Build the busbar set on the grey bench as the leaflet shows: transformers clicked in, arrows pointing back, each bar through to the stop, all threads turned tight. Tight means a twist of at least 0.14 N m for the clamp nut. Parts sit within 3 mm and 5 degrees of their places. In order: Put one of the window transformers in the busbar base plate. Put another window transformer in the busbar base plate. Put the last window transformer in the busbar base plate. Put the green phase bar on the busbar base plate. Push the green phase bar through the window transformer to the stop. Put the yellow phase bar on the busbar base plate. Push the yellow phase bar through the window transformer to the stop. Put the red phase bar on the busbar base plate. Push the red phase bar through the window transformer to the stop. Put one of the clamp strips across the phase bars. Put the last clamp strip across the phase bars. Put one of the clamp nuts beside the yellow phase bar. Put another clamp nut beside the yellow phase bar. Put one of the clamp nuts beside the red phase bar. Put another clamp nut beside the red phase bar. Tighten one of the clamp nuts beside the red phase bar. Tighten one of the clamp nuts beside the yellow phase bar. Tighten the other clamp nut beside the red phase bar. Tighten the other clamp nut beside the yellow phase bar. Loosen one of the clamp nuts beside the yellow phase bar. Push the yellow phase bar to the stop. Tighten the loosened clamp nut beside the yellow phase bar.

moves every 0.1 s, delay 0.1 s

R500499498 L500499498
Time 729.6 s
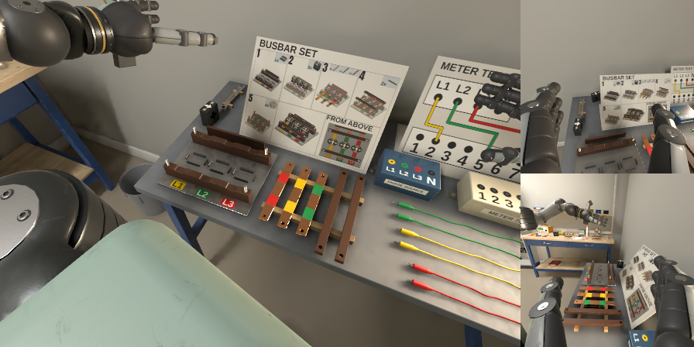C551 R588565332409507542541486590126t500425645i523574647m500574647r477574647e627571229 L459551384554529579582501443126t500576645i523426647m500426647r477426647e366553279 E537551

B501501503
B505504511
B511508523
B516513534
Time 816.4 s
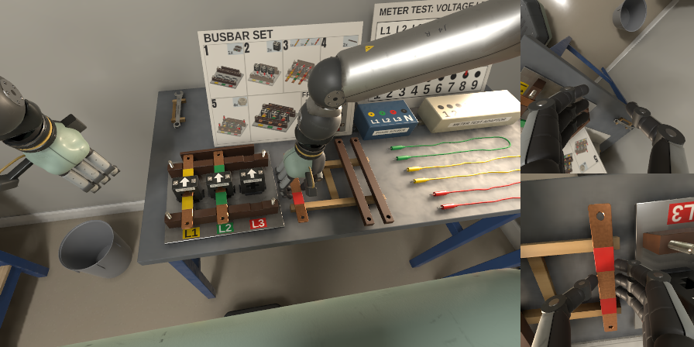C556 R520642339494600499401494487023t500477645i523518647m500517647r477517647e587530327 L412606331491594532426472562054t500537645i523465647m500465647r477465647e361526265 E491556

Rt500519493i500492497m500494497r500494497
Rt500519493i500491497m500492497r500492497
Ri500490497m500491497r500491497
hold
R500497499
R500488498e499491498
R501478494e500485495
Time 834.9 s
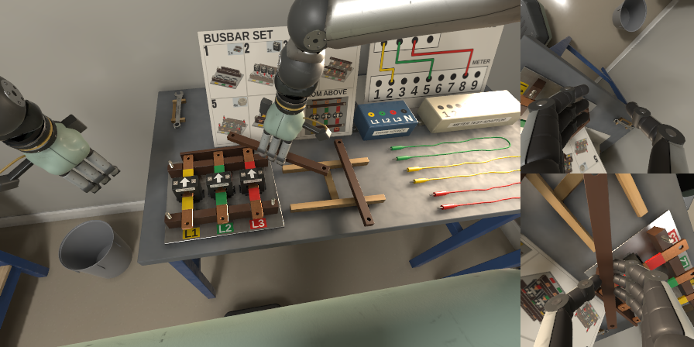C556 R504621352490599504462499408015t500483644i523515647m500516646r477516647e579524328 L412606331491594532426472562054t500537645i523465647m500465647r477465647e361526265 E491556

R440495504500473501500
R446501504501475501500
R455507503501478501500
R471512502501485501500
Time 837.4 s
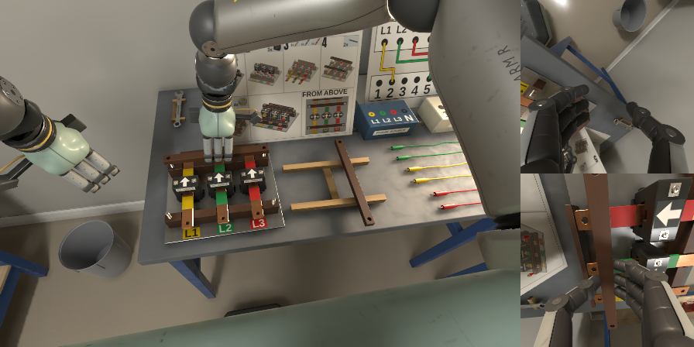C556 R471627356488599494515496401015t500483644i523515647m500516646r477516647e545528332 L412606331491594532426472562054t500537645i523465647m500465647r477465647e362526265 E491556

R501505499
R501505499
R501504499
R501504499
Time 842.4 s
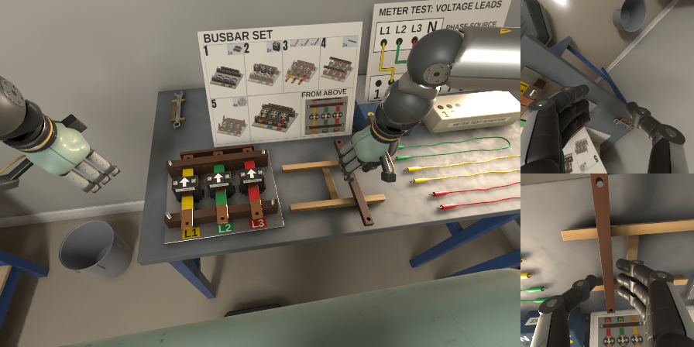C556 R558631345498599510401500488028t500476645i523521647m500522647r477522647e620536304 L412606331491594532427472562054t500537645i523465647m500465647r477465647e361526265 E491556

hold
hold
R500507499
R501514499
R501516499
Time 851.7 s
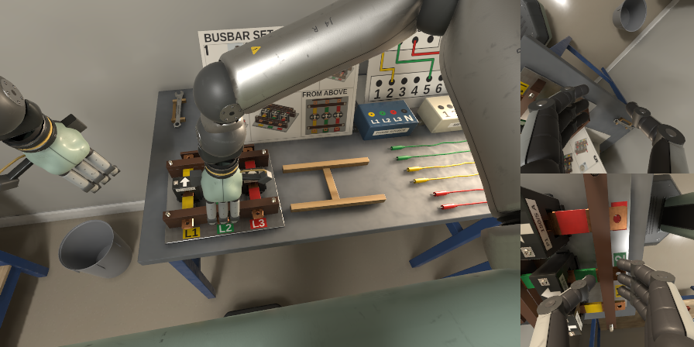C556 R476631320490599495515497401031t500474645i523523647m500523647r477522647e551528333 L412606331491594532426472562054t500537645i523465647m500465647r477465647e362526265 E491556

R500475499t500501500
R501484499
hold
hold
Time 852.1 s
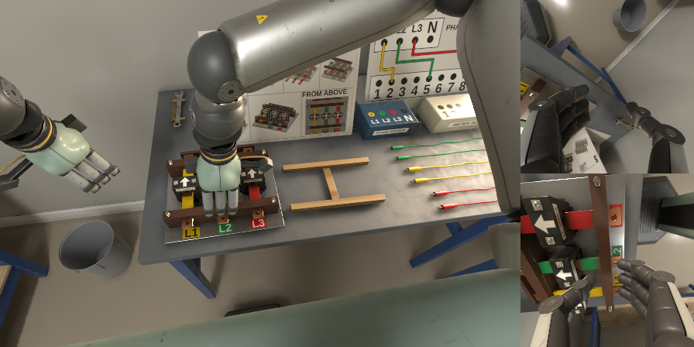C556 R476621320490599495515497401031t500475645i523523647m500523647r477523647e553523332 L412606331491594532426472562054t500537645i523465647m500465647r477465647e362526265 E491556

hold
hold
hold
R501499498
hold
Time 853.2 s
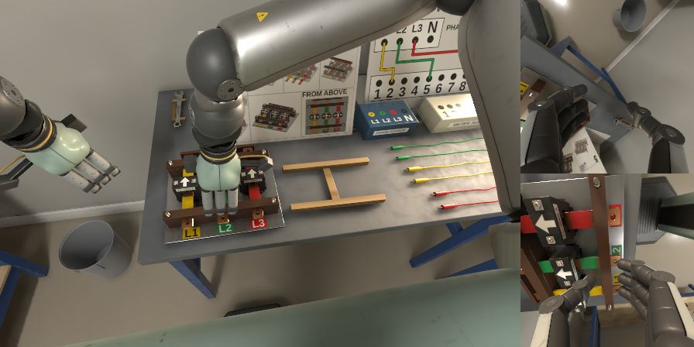C556 R476621320490599495515497401030t500475645i523523647m500523647r477523647e553522331 L412606331491594532426472562060t500540646i523460648m500462648r477460648e362526265 E491556

Lt500529498i500453482m500473498r500453482
Li500476487m500484497r500476487
Lt500511497i500488492r500488492
Li500493495r500493495
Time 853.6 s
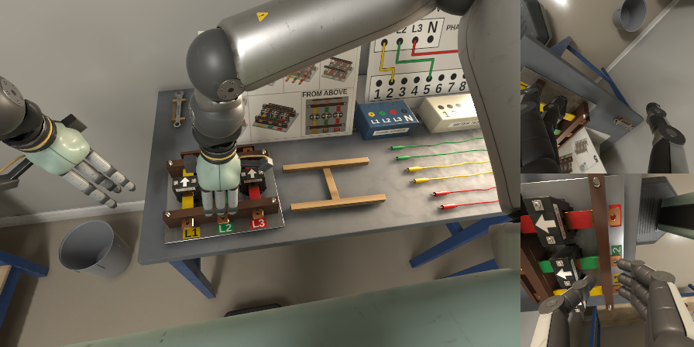C556 R476621320490599495515497401030t500475645i523523647m500523647r477523647e553522331 L412606331491594532426472562126t500571647i523405635m500428647r477405635e362526265 E491556

Lt500502499
Rt500498501i500504501m500502501r500504501
Rt500486504i500518503m500515503r500519503 Li500499499r500499499
Rt500471505i500545501m500533504r500545501
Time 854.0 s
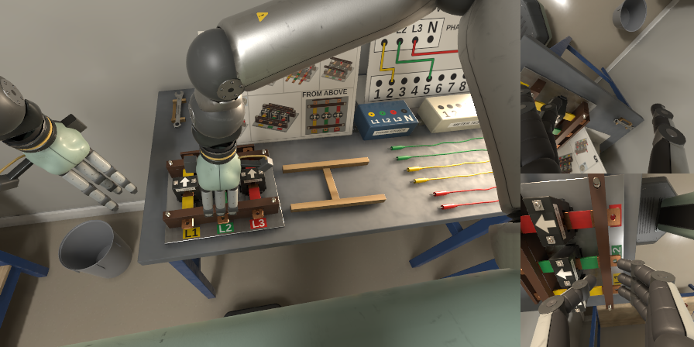C556 R476621320490599495515497401031t500475645i523524647m500523647r477523647e553522331 L412606331491594532426472562126t500575645i523398630m500426646r477398629e362526265 E491556

Rt500458500i500566487m500543499r500566487
Rt500462496i500553484m500536496r500553484
Rt500474495i500529486
Rt500486496i500513491r500513491
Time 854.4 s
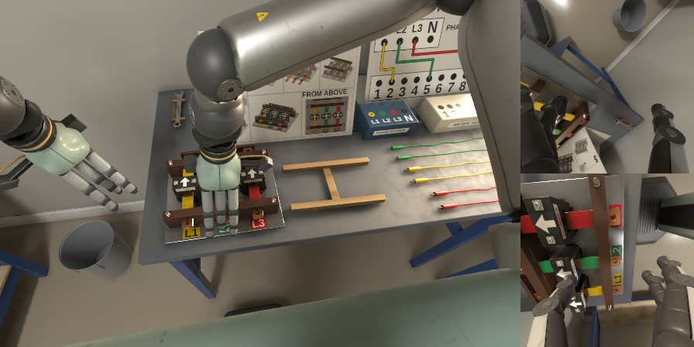C556 R476621320490599495515497401109t500438649i523585641m500565649r477585641e553522331 L412606331491594532426472562126t500576645i523397629m500426646r477397629e362526265 E491556

Ri500510492r500509493
Rr500507494
R504493504501501500500t500502499i500505496m500497500r500505496 Lt500497500m500504500
R508481512501503500500t500506500m500493500 Lt500493500m500508500
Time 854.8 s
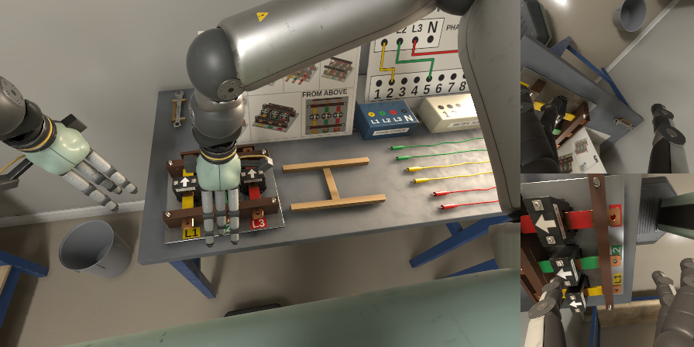C556 R476621320490599495515497401126t500425645i523601630m500574647r477601630e553522331 L412606331491594532426472562126t500575645i523397629m500426646r477397629e362526265 E491556

R513476524505512502500t500509500m500491500 Lt500491500m500510500
R519481536511526503500t500510500m500490500e523488495 Lt500490500m500510500
R522488541514534504500t500509499m500490499e520490495 Lt500491499m500510500
R521491539514534504500t500508499m500489499 Lt500492499m500510500
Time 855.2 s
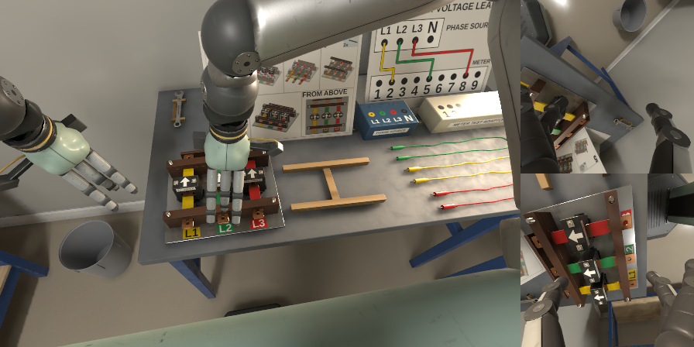C556 R481613330488599506495505400111t500434646i523603629m500563647r477603629e560518330 L412606331491594532426472562111t500566646i523397629m500437647r477397629e362526265 E491556

R516493531512526503500t500506500m500489500 Lt500493499m500511500
R510495521508518502500t500506500m500490500 Lt500494500m500511500
R506496511505511501500t500507500m500489498 Lt500493500m500511497
Rt500508499m500489493 Lt500492500m500511493
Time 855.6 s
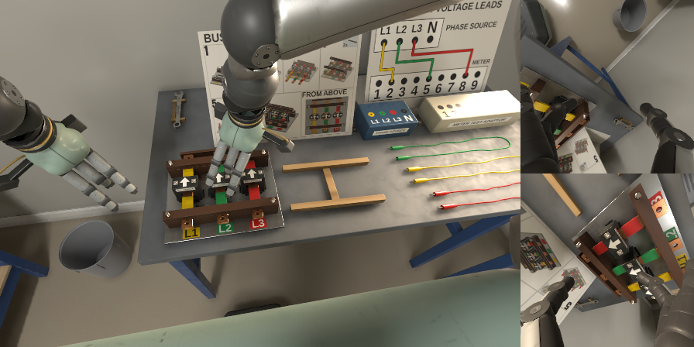C556 R488610345489596527456520412090t500442645i523603629m500550647r477603629e564516328 L412606331491594532426472562090t500557645i523397629m500450647r477397629e361526265 E491556

Rt500509500m500489489 Lt500491500m500511489
R501500499t500509499m500490487 Lt500491499m500510487
Rt500509496m500490491 Lt500491496m500510491
Rt500509492m500490495 Lt500491492m500510495
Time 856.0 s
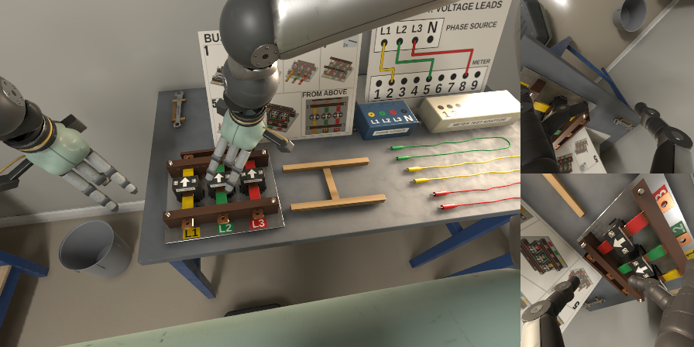C556 R488610346491595530453522415066t500451645i523603629m500535636r477603629e564515328 L412606331491594532426472562066t500549645i523397629m500466635r477397629e361526265 E491556

R501499499t500509489m500490498 Lt500491489m500510498
Rt500509487m500490499 Lt500491487m500510499
Rt500509491m500495500 Lt500491491m500505500
Rt500508495m500495500 Lt500492495m500505500 B502498506
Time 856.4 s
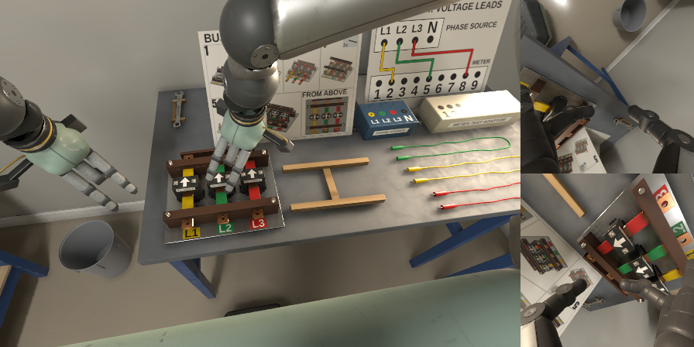C556 R488610346491595530453522415041t500464634i523603629m500523631r477603629e564515328 L412606331491594532426472562041t500536634i523397629m500477630r477397629e361526265 E491556

Rt500507499 Lt500493498 B505493517
Rt500506500 Lt500494500m500502500 B510488532
Rt500507501 Lt500493501 B515483545
Rt500506500 B519479556
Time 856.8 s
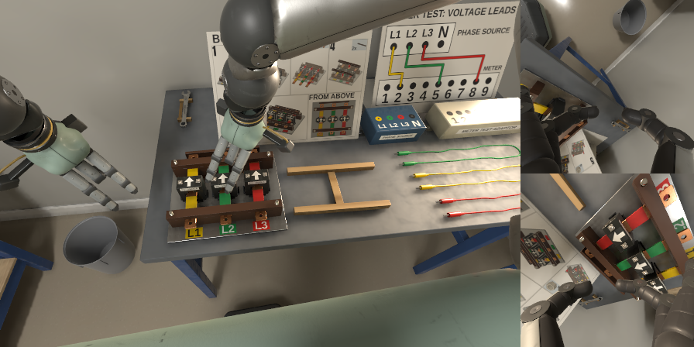C556 R489610346491595530453522415028t500473629i523603629m500518631r477603629e564516329 L412606332491594532426472562028t500527628i523397629m500482630r477397629e362526266 E491556

Rt500505500 Lt500495500 B521476564
Rt500500499m500499500 Lt500498500 B523474569
Rt500503498i500498502m500493497r500497502 Lt500498499i500502501m500505498r500502501 B525473573
Rt500502500i500500501m500501500r500500501 Lt500500499i500501500m500501500r500501500 B524473572
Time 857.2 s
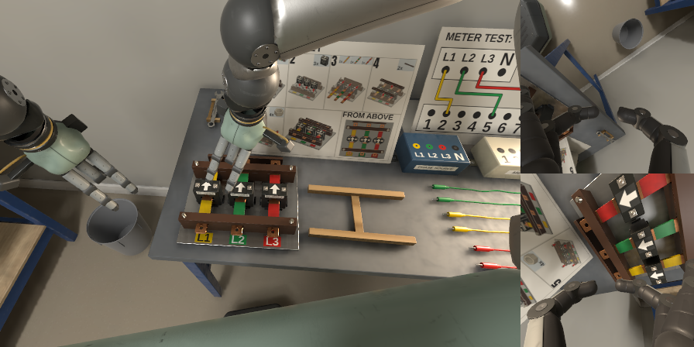C556 R488610346491595529453522415022t500478629i523603629m500518631r477603629e564516328 L412606331491594532426472562022t500522629i523397629m500482630r477397629e361526266 E491556

Rm500502501 Li500499500r500499500 B523474570
Lt500498500m500498501 B521476565
B518480555
Ri500502498 B515484544
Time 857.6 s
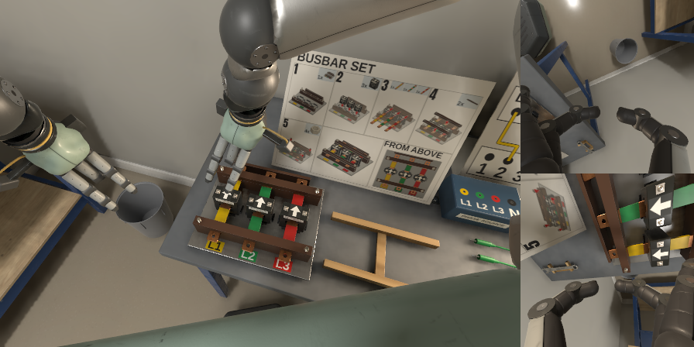C556 R488610346491595529453522415020t500480629i523601630m500518631r477602629e563515328 L412606331491594532426472562021t500521628i523397629m500483630r477397629e361526265 E491556

Ri500502498 B510489530
B505494516
hold
hold
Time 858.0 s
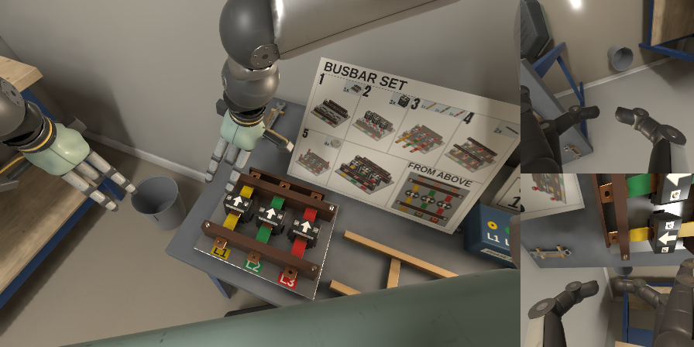C556 R488610345491595529453522415020t500480629i523601631m500518631r477602629e564515328 L412606331491594532426472562019t500520629i523397629m500482630r477397629e361526264 E491556

hold
hold
hold
hold
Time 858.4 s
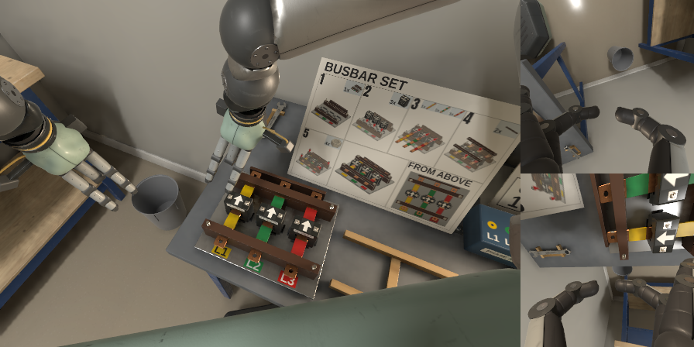C556 R488610346491595530453522415020t500480629i523601631m500518631r477602629e564515329 L412606331491594532426472562019t500520629i523397629m500482630r477397629e362526266 E491556

hold
hold
R508503512499504500500
R516507527498509501500
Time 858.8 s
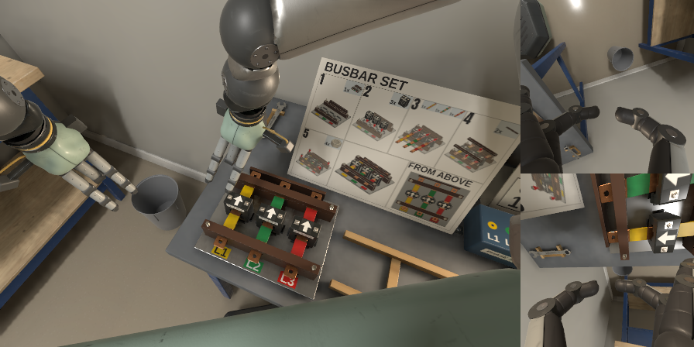C556 R488610346491595530453522415020t500480629i523601631m500518631r477602629e564515328 L412606331491594532426472562019t500520629i523397629m500482630r477397629e361526265 E491556

R523511540496514501500
R527513548496518501500
R528513551496520501500
R529513552497522501500e500512504
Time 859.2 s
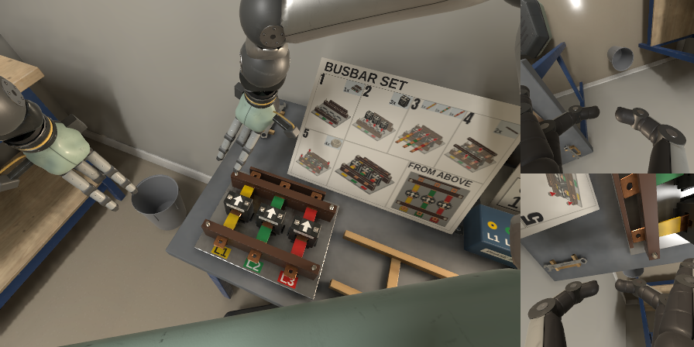C556 R497614362495596526437517424020t500480629i523601631m500518631r477602629e569521330 L412606331491594532426472562019t500520629i523397629m500482630r477397629e361526265 E491556

R527512551497524500500
R525511549497526500500
R524510545498529500500
R524509542499532499500
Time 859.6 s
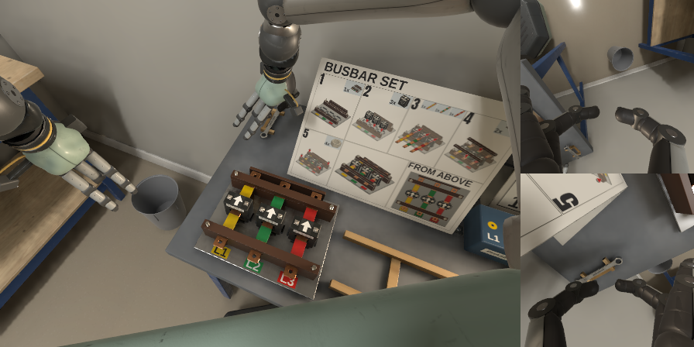C556 R510621386504598520411513455020t500480629i523601631m500518631r477602629e564529333 L412606331491594532426472562019t500520629i523397629m500482630r477397629e361526265 E491556

R526508536499533500500e472511505
R529508533500534501500e475511503
R533506530501531501500
R538508524501528502500
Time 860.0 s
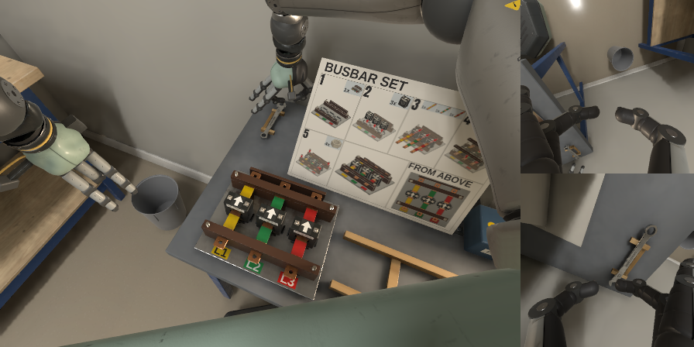C556 R520624400511598515401512497020t500480629i523601631m500518631r477602629e557532334 L412606331491594532426472562019t500520629i523397629m500482630r477397629e362526265 E491556

R542507516501524502500
R544506508500519502500
R543501497499512502500
R540496489499506503500
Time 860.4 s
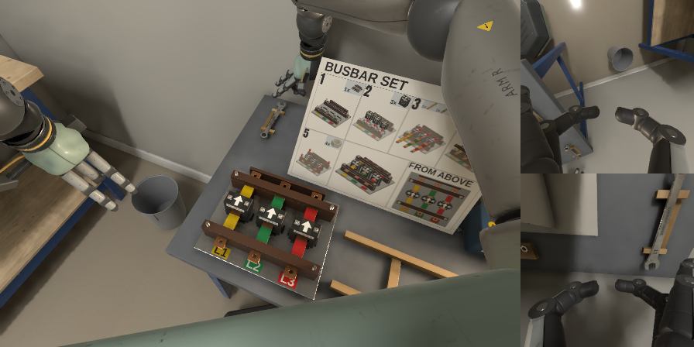C556 R537627408513599510406509533020t500480629i523601631m500518631r477602629e558539335 L412606331491594532426472562019t500520629i523397629m500482630r477397629e361526265 E491556

R536492487499502503500
R530492488499500503500
R520494492499500502500
R511496495499500501500
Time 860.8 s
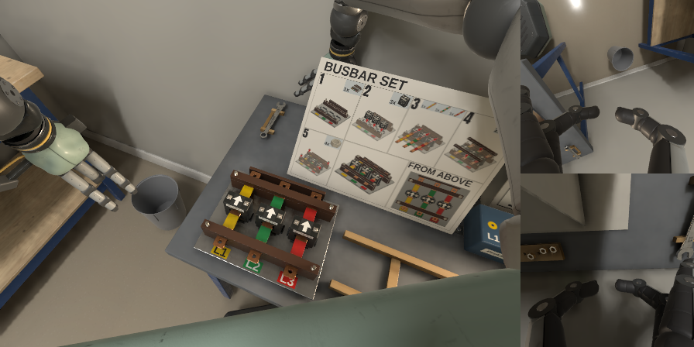C556 R552625404510599508408506538020t500480629i523601631m500518631r477602629e574536332 L412606331491594532427472562019t500520629i523397629m500482630r477397629e361526265 E491556

R504498497
hold
hold
hold
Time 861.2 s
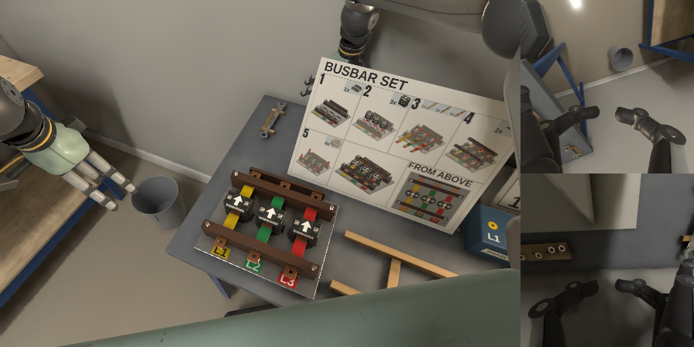C556 R555624403509599507408505538020t500480629i523601631m500518631r477602629e577536331 L412606331491594532427472562019t500520629i523397629m500482630r477397629e361526265 E491556

hold
hold
R500499498
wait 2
R500499499
hold
R502498498
R510494495500499502500e509496497
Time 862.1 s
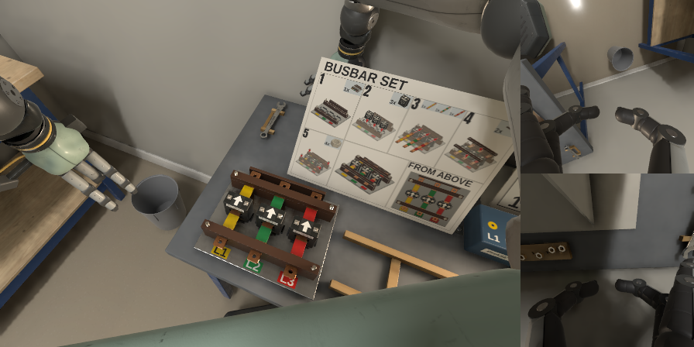C556 R555624403509599507408505538020t500480629i523601631m500518631r477602629e577536332 L412606331491594532426472562019t500520629i523397629m500482630r477397629e361526265 E491556

R519491492501499503500e522492492
R526495489502498504500
R529501486503496503500
R528508485504496502500
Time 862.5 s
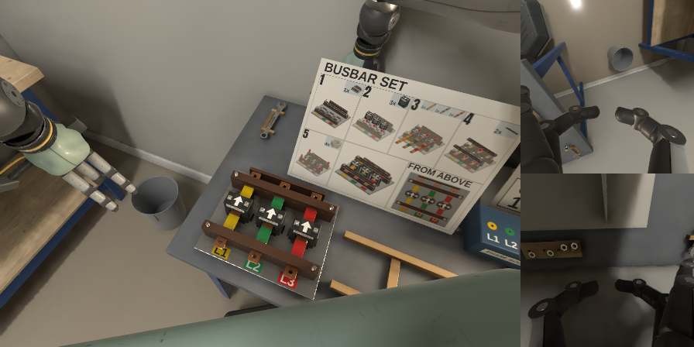C556 R565623399504599510406500535020t500480629i523601631m500518631r477602629e591533326 L412606331491594532427472562019t500520629i523397629m500482630r477397629e361526265 E491556

R526514485504496501500
R528515483501495500500
R530513481499494499500
R531510480497485499500
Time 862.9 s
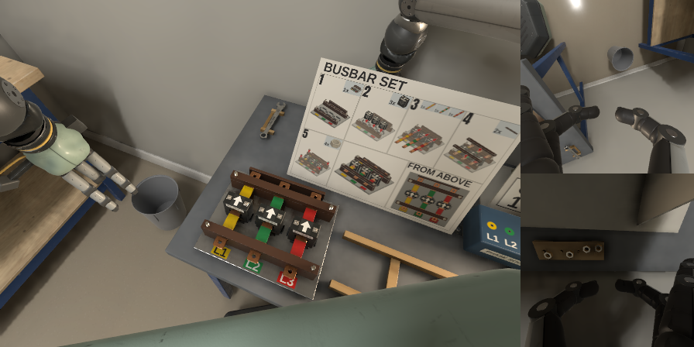C556 R575628393503599513404499529020t500480629i523601631m500518631r477602629e602536320 L412606331491594532427472562019t500520629i523397629m500482630r477397629e361526265 E491556

R528508480496474499500
R518509484495465498500e504497496
R507511490495461498500
R496510495495463498500e490506509
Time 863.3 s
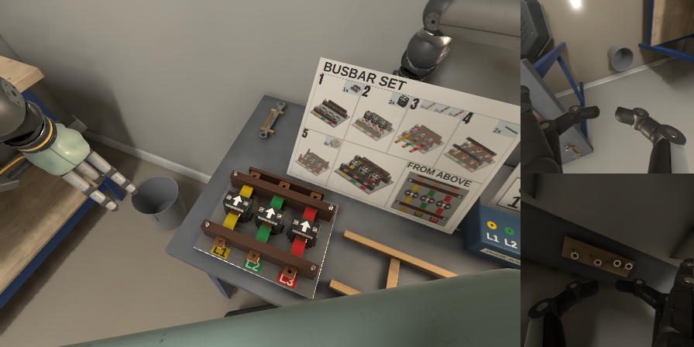C556 R585633386501600507401502487020t500480629i523601631m500518631r477602629e609536315 L412606331491594532427472562019t500520629i523397629m500482630r477397629e361526265 E491556

R491510496495468499500e488508511
R491508497496477500500e487502510
R493505498498486500500e489501508
R496502499499493500500
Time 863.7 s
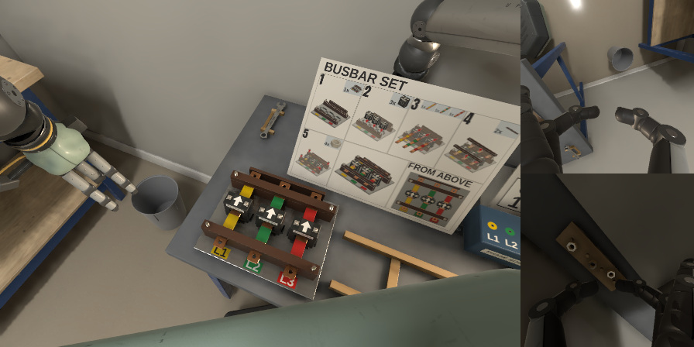C556 R582637385500600500416500446020t500480629i523601631m500518631r477602629e605537318 L412606331491594532427472562019t500520629i523397629m500482630r477397629e361526265 E491556

hold
hold
R498506499500498500500
R496513500500497499500
